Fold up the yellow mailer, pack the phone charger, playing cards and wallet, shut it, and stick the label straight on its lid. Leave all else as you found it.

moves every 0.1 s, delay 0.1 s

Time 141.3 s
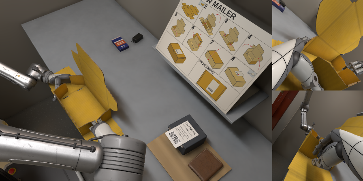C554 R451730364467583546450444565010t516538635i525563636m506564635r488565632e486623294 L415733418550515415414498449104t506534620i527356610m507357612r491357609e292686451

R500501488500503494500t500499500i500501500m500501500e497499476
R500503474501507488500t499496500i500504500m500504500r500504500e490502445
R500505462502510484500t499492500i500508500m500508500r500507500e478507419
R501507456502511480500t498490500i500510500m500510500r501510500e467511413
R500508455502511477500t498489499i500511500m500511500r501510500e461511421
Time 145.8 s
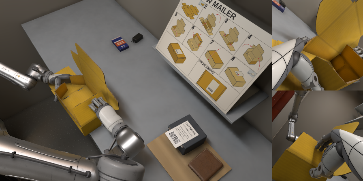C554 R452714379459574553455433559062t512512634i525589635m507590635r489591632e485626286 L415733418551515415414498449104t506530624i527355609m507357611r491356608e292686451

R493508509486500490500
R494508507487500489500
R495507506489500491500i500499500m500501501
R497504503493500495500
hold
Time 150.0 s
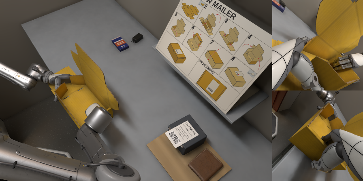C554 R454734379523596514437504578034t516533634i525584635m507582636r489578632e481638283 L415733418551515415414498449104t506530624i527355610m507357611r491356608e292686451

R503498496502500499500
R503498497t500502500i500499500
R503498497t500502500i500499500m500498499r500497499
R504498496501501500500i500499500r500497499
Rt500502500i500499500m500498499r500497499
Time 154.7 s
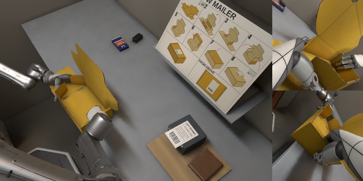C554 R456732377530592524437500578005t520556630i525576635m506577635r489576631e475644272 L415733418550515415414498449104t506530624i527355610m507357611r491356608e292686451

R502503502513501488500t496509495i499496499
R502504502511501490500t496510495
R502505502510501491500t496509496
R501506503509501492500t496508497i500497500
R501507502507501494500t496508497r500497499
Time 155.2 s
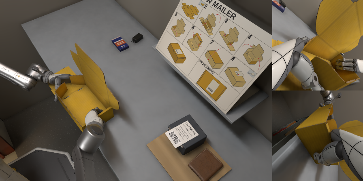C554 R457733378545580541437496578005t520555631i525576634m507577635r489577631e461660260 L415733419551515415414498448104t506530624i527355609m507356611r491356608e292687451

R502508502505501494500t500510496i499495499m500497499r500498500
Rt500510496i499495499
R501508501t500510496
Rt500510496
R502508501503499495500t500510496
Rt500510496
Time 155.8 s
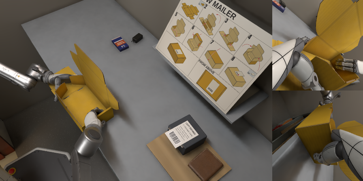C554 R457733378547577543438494578005t519554632i525575635m507576634r489577631e459663259 L415733418551515415414498448104t506529624i527355610m507356611r490356608e292687451

Rt500510495r500497499
Rt500510495 Lt500496502i499504503m500502501
Rt500510495 Lt500499501i500501502m500501501r499500500
Rt500510496 Lt500500499i500500501m500500501r500500499
Rt500510496 L498504500i500501500m500501500
Rt500510496 L497502502496502498500t500501498i500502501m500501500
Rt500510496 L496499506497503498500t500501498
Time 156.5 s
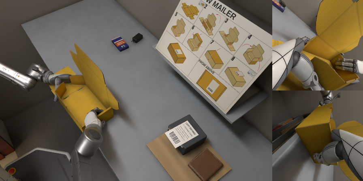C554 R457733378547577543438494578005t519554632i525575635m507576634r489577631e459662259 L415733418550515415414498449104t506531622i527354608m507356611r491356607e292686452

Rt500510496 L495496510498503499500t500502498r499500501
Rt500510496 L495493513499503499500t500504497
Rt500510495 L494491515501504499500t500503498
Rt500510495 L491490521504506500500
Rt500510495 L489489527506508501500t500502499
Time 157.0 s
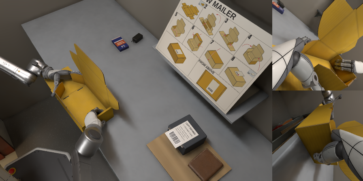C554 R457733378546577543438494578005t519554632i525575635m507577634r489577631e459662259 L412730425545516412411499454104t506534619i527355610m507356611r490356608e293678462

Rt500510496r499498500 L487489529508509501500t500504497i499501501m500500501r499500500
Rt500510496 L486488528510510500500t500504496i498502502r499501500
Rt500510496 L485486526514511499500t500503497m500501501
Rt500510496 L486483525519513498500t500502498
Rt500510495r500497499 L488485521518512497500
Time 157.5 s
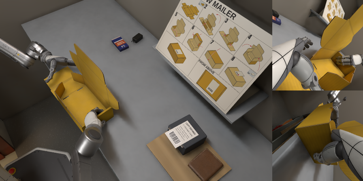C554 R457733378546577543438494578005t519554632i525575635m507577634r488577631e459662258 L404724439529534411404506471104t506539615i526357612m507357612r489357608e295659478

Rt500510495 L491489515515509497500r499500500
Rt500510495 L495493508509505498500
Rt500510496 L498497502503502499500
Rt500510496r500498500
Rt500510496i499495499m500497500
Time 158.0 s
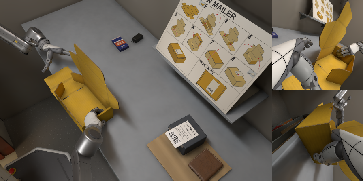C554 R457733378546577543438494578005t519554632i525575635m507577634r488577631e459662258 L400721445521549416402514484104t506539615i525357612m507357612r488357608e295652482

Rt500510496
Rt500510495r500497499
Rt500510495 L501500500
Rt500510495 L501500501
Rt500510496
Rt500510496r500498500
Rt500510496
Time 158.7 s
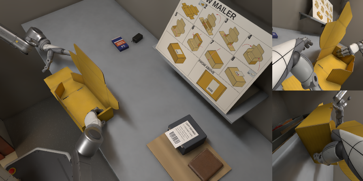C554 R457733378546577543437494578005t519554632i524575635m507576635r489577631e459662258 L400721446521549416402514484104t506539615i525357612m507357612r488357608e295653482

Rt500511495m499496499
R501507501t500506497i500497499m500498499r500498500 L500499499502499500500t500499500i499504503m500503503r500503503
R501507502502500496500t500501500i500499500m500499500r500499500 L498497500508496501500t500497502i499506505m500505505r500505505
R501506503501499497500t500499500i500501500m500501500r500501500 L496495500513493502500t500496502i500505505m500505505
R501504504501499498500 L494493500517490502500t501494504i500504504m500505505r500504505
R500503505500499499500t500500499i500502500m500502500r500502500 L494493500521489503500t500495504i500504504m500505504r500505504
R500501505498499501500t500500499i500502500m500502500r500502500 L494492500523488504500t500496506i500505505m500505505r500505505
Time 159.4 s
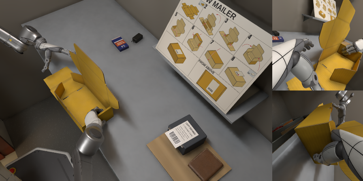C554 R457734379544579543437494577009t519552632i524576635m507577635r489578632e461661261 L399720447528566431404515476104t506534618i525364618m507364619r488362614e284649479

R499497504496499503500t500497499i500504500m500504500r500504500 L494492500524487505500t500496505i500505504m500505504r500506505
R498492503494499505500t498486501i500508501m500508501r500507500 L494493500524488506500t501494504i500505504m500505504r500505504
R497486501493499508500t496474502i500512501m500510501r500510500 L494493500523488506500t501495502i500506504m500506504r500506504
R496480498491499511500t495472502i500513501m500511501r500511500 L495494500520489506500i500505504m500505504r500505504
R495476497488499514500t496477501i500512500m500511500r500511500 L496496499517491506500i500505504m500505504r500504504e508505502
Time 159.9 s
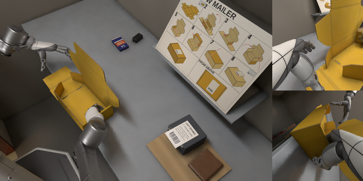C554 R456730381535587536436494576038t516533634i524587636m507587636r489588632e473647269 L396717449530591472409518462104t507526625i525372625m507372626r488371621e277649476

R495474497487500515500t497484500i500511499m500511499r500511500 L498497499513494504500i500504503m500505503r500504503e510505503
R494471499487501515500t498487500i500511500m500511500r500511500 L499499500508496503500t500499500i500505504m500505504r500506504
R491466500486502516500t498489500i500510500m500511500r500511500 L499500499503500502500t500498500i500505503m500505503r500506504
R489467502486504515500t498489500i500510500m500511500r500511500 L499501499500503501500t501495501i500506503m500505503r500505503
R488477506489507511500t498490499i500507499m500510499r500509499 L499501500497506501500t501495502i500506504m500505503r500506503
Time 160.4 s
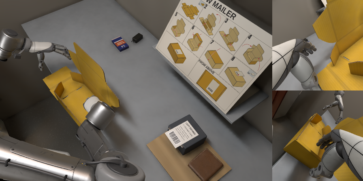C554 R452715379510598514438495578081t512508634i525606636m507605636r489606632e486615287 L395716450526596489411519459104t507523627i525379630m507380631r489379627e280650477

R485487511492510507500t499493500i500505500m500505500r500504499 L499501500495509501500t501496502i500504503m500505503r500506503
R480493518494512504500i500501500m500501500 L500501500495512502500t500495503i500505503m500505503
R478496522496514503500t500499500m500498500r500498500 L500502500494514502500t501495503i500508503m500505502r500504502
R481498521497515502500i500497501m500497500r500498500 L501502501493515503500t501495503i500507501m500505501r500504501
R486502516498514502500r500497500 L501502500493516503500t501495503m500505500r500504501
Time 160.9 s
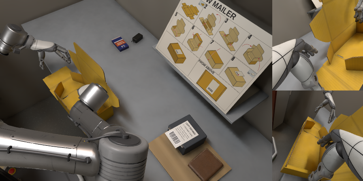C554 R442710387500600501457500590095t510499634i525611635m507611635r488611631e487622294 L395717450519595475404513476104t508515630i525389635m507388635r489387631e284639483

R490510510500513502500i500498500m500497500r500497500 L501502500494517504500t501495503i500504500m500505500r500505500
R492518506501513502500i500499499m500497500r500497500 L501502500494517504500t501494502i500504500m500505500r500505500
R495524504500512501500i501501499m500497500r500497500 L502502500494516504500t501495501i500505500m500505500r500504500
R496526503500510501500i501500499m500497500r500497500 L501502500495515504500t501495501i500504500m500505500r500505500
R498526501501508500500i501503498 L501502500497514503500t501494500i500504500m500505500r500505500
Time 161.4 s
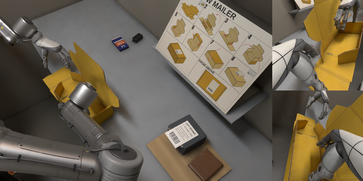C554 R437718393497600498479501598090t510499634i525605637m507606635r489606631e482642294 L395719450504592462400506505094t509507634i525398636m506396635r489394631e302623493

R499525499501507500500i500504498m500497500r500497500 L501502500499513502500i500505500m500505500r500505500
R499524498501506500500i500501498 L500502499500511501500t501496500m500505500r500505500
R499523499501505499500e490520498 L500502497501509498500t501495500i500504500m500505500r500505500
R499521499e492516500 L500503496502509493500t501495500i500505500m500505500r500505500
R499518499500501500500i500500499 L500505496502509488500t501495500m500505500r500505500
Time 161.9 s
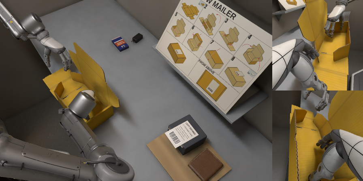C554 R437732393496600499490500600088t510499634i525603636m507603635r489603631e476654292 L395721449496592461403507525079t511499634i525404636m506404635r489402631e312618495

R499515499500501500500 L500506495502509484500t501495500i500505500m500505500r500505500
R499512499 L499506495502507482500t501495500i500505500m500505500r500505500
R500510499 L499506495502506480500t501495500i500505500m500505500r500505500
R500510498 L499506496501505479500t501495500i500505500m500505500r500505500
L500507496501503479500t501495500i500505500m500505500r500505500
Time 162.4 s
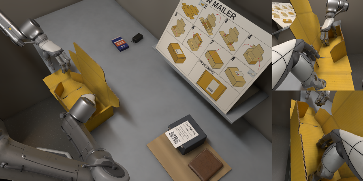C554 R437737393497600501491499600087t510499633i525603635m507602634r489603631e474658291 L396724447520591464415534539063t512491634i524412635m506412635r489410631e299634490

R500510497 L501507497500501481500t501495500i500505500m500505500r500505500
Rm500502502 L501506497499501483500t501495500i500505500m500505500r500505500
Rt500502501 L501505498499500486500t501495500i500505500m500505500r500505500
Rm500503503 L501503498499500490500t501495500i500505500m500505500r500505500
Rt500503501m500504503 L501502498499500494500t501496500i500505500m500505500r500505500
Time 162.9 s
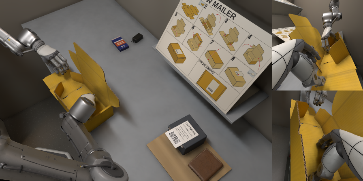C554 R437737394497600501491499600088t510498634i525603635m506601634r489603631e474658292 L397726446546581463430559541048t513484634i524420636m506419635r489418631e291648483

Lt501496500i500505500m500505500r500505500
Rm500505502 Lt501496500i500505500m500505500r500505500
Rt501503500m500505502 Lt501496501i500505500m500505500r500505500
Rm500506502 L500499499t501496501i500505500m500505500r500505500
Rt501504500 Lt501496500i500505500m500505500r500505500
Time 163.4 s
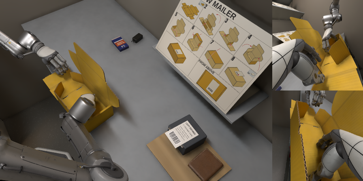C554 R437737394497600501491498600087t510498634i525603635m506601635r489603631e473658291 L398727446549579462433561541034t514477634i524428636m506427635r489426631e291649482

Rm500506502 Lt501494500i500505500m500505500r500505500
Rm500506502 Lt501494500i500506500m500505500r500505500
Rm500507502 Lt501495500i500506500m500505500r500505500
Lt501495500i500506500m500505500r500505500
Lt501495500i500506500m500505500r500505500
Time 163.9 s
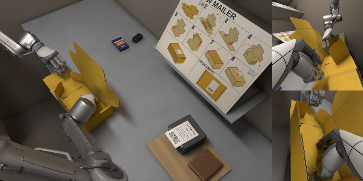C554 R437737393497600502491498600087t510499633i525603635m506601635r489603631e473658291 L397727446549579462433561541018t515470634i525436636m506435636r489434631e291649482

Rt501504501m500507502 Lt501495500i500506500m500505500r500505500
Lt501495500i500506500m500505500r500505500
Rm500508502 Lt501495500m500506500r500506500
L501500500500500499500t501495500i500503499r500505500
Rt501505501 L514504507500501498500t501495500
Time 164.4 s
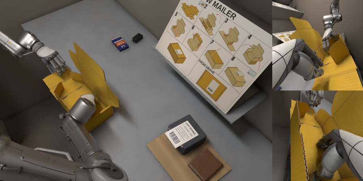C554 R437737393497600502491498600087t510499634i525603635m506601635r489603631e473658291 L397727446549579462433562541002t516462634i525444636m506444636r489442632e291649482

L532511517499502496500t501495500
Rm500508501 L542511523499502497500t501495500
Rm500508501 L541507523t500498500
Rm500509501 L533504508t501490496i499506498m500503498
L523504488t502479491i497512495m500506497
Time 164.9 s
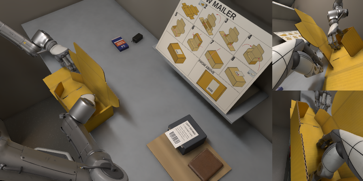C554 R437737393497600502491498600087t510499634i525603635m507602635r489603631e473658291 L415731455551576460436565542000t517457635i525445635m506445636r489444632e310656483

L505503473501502501500t503471485i496517492m499509495
Rm500510501 L487500468502506501500t502480492i497512495m500505498
L480498466503509502500t502491496i499508497m500502499
L481499466504512503500t500501500i500503499m501498501
L491498466505511503500t500501500i500502500
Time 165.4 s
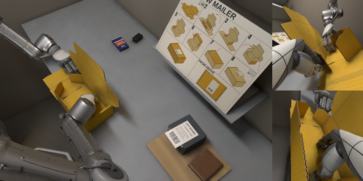C554 R437737393497600501491498600086t510500634i525603635m507602635r489603631e473658291 L413732440545579458439562550000t518454633i525445636m506448634r489444632e310655484

L503498467507508502500
L512497469510503501500t500499499
Rt501504500m500510501 L516495471513498499500
L518495476513496498500i500502499
Rt501503500 L519496482513496498500
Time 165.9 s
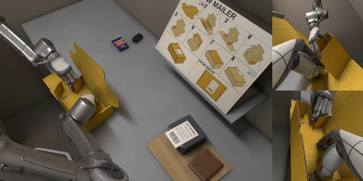C554 R437737393497600501491498600086t510500634i525603635m507602635r489603631e473658291 L416731424541586470442550564000t518456633i525445636m507448634r489446631e313658483

L519498488511497498500
Rt500503501 L518500493509498498500
L513500496506499499500
L507500498t500498500i499502499
L503500499
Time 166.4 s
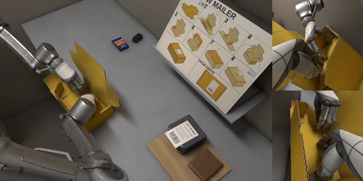C554 R437737393497600501491498600086t510500634i525603635m507602635r489603631e473658291 L425730420544589486440541569000t518456633i526445636m507447634r489445631e318662481

Rm499510501
L495499502498500500500
Rt500502500 L488499504495501501500
L481500509490503502500
L476501516486504502500
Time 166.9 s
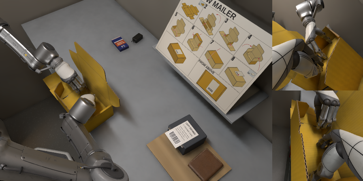C554 R437737393497600501491498600086t510500634i525603635m506602635r489603631e474658291 L422730421543588481441544568000t518455633i525445636m507447634r489445631e315660482

L476503523485504502500
Rm500511501 L478505528485504502500
L478502524489503501500
L476498517
L481497508499500501500
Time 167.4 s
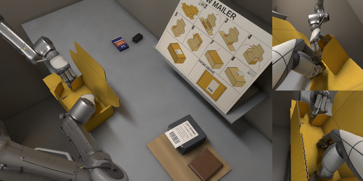C554 R437737393497600502491498600087t510500634i525603635m507602635r489603631e473658291 L409731431539582459444557560000t518455633i525445636m507447634r489445631e309653485

L492498502
Rt500502501
L501500500
Lt500497500i499503499
Rt500501500
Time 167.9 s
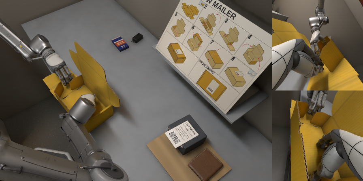C554 R437737393497600501491499600086t510500634i525603635m507602635r489603631e474658291 L406730433539582459443557559000t518455634i525445636m507447635r489445631e308651485

Rt500499500m499510501
Rt500503500i500498500m500502500 L500500501t500498499
Rt500507500i500495500m500498500 Li499503499
Rt500507500
Rt500506500i500499500m500499501
Rt500506501
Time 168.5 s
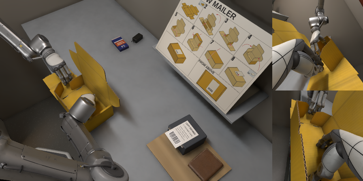C554 R437737394497600501491499600085t510498633i525599635m506601634r489603631e474658292 L406730433539582458443557559000t518455634i525444636m507447635r489445631e308651485

Rt500504501i500502500m500501501 L494499500502500497500
L478498506507502491500
Ri500502500 L464499506510504486500
Rt500503500 L460501493508504488500
L464503478504502493500
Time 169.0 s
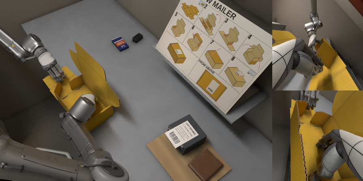C554 R437737394497600500491499600086t510499634i525600636m506601634r489603631e474658292 L393730434550580466455558568000t518455634i525444636m507447635r489445631e294650482

Rt500502500i500502500 L473505472502501497500
L483505474
L497504481
L513503489498500502500
L534501497495500509500
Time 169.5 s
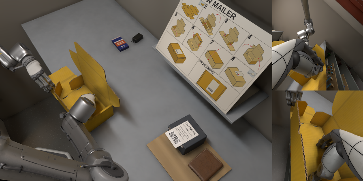C554 R437737394497600501491499600086t510499633i525600636m506602634r489603631e474658292 L388732423551579466456558569000t518455634i525444636m507447635r489445631e288654478

L546498500492500514500
L544495495492500516500
L535495487495500515500
L526494482499500513500
L520493480501500512500
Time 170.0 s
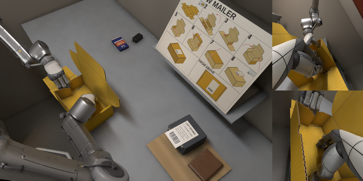C554 R437737394497600501491499600086t510498633i525600636m506601634r489603631e474658292 L407731418530586457442551563000t518455634i525445635m507447635r489445631e315653486

L513495479502500511500t500498499
L507497478501501509500
L503499481501501507500
L501499485500501505500
L500499492
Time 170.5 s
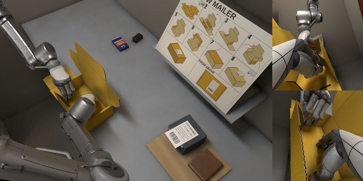C554 R437737394497600501491499600086t510499633i525600636m506601634r489603631e474658292 L411730409515590459435541564000t518456633i525445635m507447635r489445631e328650487

L500499496t500498499
L499500498i500501499
L499500501500500499500
L499500510500499496500
L496501520500499493500
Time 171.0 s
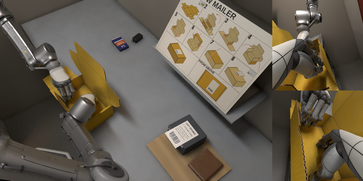C554 R437737394497600501491499600086t510499633i525600636m506602634r489603631e474658292 L411730409517589459436542564000t518455633i525444635m507447635r489445631e326650487

L490502526500499489500
L485503527499499486500
L479505525499499486500i499502500
L478505524500500488500
L485500525i499503499
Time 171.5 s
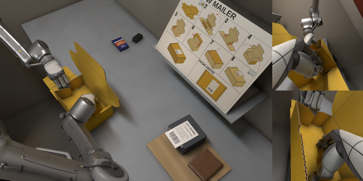C554 R437737394497600501491499600086t510499633i525600636m506602634r489603631e474658292 L403731423537583458446556563000t518455633i525444636m507447635r489445632e307654484

L493496522
L498497513
hold
hold
hold
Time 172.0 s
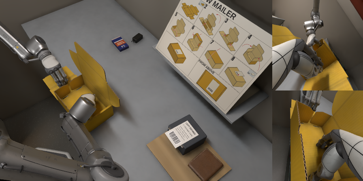C554 R437737394497600501491499600086t510499633i525600636m506601634r489603631e474658292 L401730429538583458447556563000t518456633i525445635m507447635r489445631e305651485

hold
L489500504505501500500t500499500i500501500m500498500r500499500
L476501509511502500500t498509502i501490502m500488502r500490501
L465502512516502499500t496525502i501475502m501474503r500479501
L459504513519503499500t495531500i501469500m500466501r500468500
L458506511521504498500i499480499m500476499r500476499
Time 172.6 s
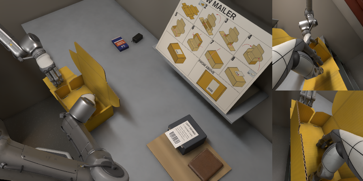C554 R437737394497600501491499600086t510499633i525600636m506601634r489603631e474658292 L390731434538589473449544574026t515471635i526428638m507429637r489429633e294642486

L459507508522503498500i499487498m499488498
L464509502521501497500r500495499
L470510497520500496500
L474513494519500496500i500499500m500499500r500499500
L478515493517499496500
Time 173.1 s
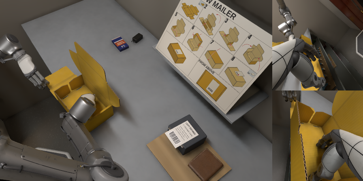C554 R437737394497600501491499600086t510499633i525600636m506601634r489603631e474658292 L370736437542590507453515587062t512488634i525410635m506410635r489409631e275640478

L486518494512499497500
L494521497506500499500
L502523501502500500500
L506523504
L510518507
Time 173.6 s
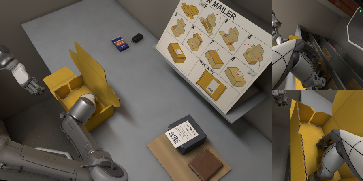C554 R437737394497600501491499600086t510498633i525600636m506601634r489603631e474658292 L366747437545587521453504588062t512488634i525410636m506410635r489409631e271651471

L512510510
L509501508
L506493504
L502485501500499500500
L501478500499499499500
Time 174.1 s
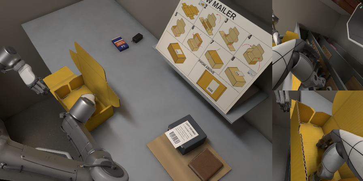C554 R437737394497600501491499600086t510498633i525600636m506601634r489603631e474658292 L370749441545587521452504588062t512488634i525410636m506410635r489409631e274650473

L502477499494501496500
L503478499489503493500
L505477500485504492500
L507475500483504492500r499501500
L510473500482503494500r498501500
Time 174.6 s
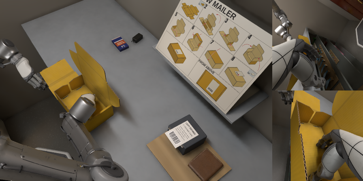C554 R437737394497600501491499600086t510499633i524600636m506602634r489603631e474658292 L372737440554584504457523587062t512488634i525410636m506410635r490409631e271645474

L513472500481502496500
L518473499481501498500e517495512
L522475498481501500500e522498513
L526477499483501503500r499499500
L528479500485500504500r500499500
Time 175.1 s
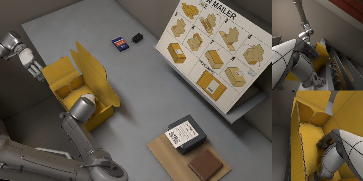C554 R437737394497600501491499600086t510499633i524600636m506602634r489603631e474658292 L381723438557578474461553575062t512488634i525410636m507410635r488410631e280642480

L531481500485500505500
L532484500485500506500r501500500
L532486499485501508500
L531489497486501508500
L528491495490500504500
